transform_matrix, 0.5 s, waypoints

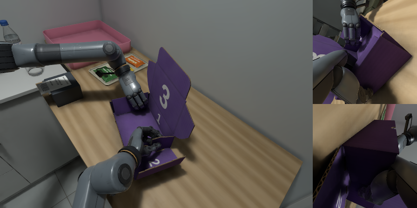R 515 -87 42, 81 -32 -49, 36 93 0, 0, tips 17 39 123, 24 54 124, 6 52 124, -13 52 120. L 598 105 31, 30 -25 -92, 37 92 -13, 16, tips 16 -29 122, 25 -61 123, 6 -61 123, -14 -60 121. Base. Camera 258 -290 551, 54 46 -70, 70 -71 8
right matrix: -0.457 0.364 0.812 0.515 0.177 0.931 -0.318 -0.087 -0.872 -0.001 -0.490 0.042; gripper: 0.000; thumb: 0.017 0.039 0.123; index: 0.024 0.054 0.124; middle: 0.006 0.052 0.124; ring: -0.013 0.052 0.120
left matrix: -0.881 0.368 0.296 0.598 0.300 0.920 -0.252 0.105 -0.365 -0.133 -0.921 0.031; gripper: 0.016; thumb: 0.016 -0.029 0.122; index: 0.025 -0.061 0.123; middle: 0.006 -0.061 0.123; ring: -0.014 -0.060 0.121
base: 0.000 0.000 0.000

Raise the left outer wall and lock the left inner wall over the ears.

right matrix: -0.455 0.362 0.814 0.516 0.174 0.932 -0.317 -0.086 -0.874 -0.003 -0.487 0.039; thumb: 0.018 0.054 0.118; index: 0.023 0.046 0.121; middle: 0.006 0.046 0.121; ring: -0.013 0.049 0.118
left matrix: -0.714 0.364 0.597 0.597 0.259 0.931 -0.258 0.106 -0.650 -0.029 -0.759 0.027; gripper: 0.001; thumb: 0.020 -0.043 0.119; index: 0.025 -0.055 0.122; middle: 0.006 -0.056 0.121; ring: -0.013 -0.054 0.118
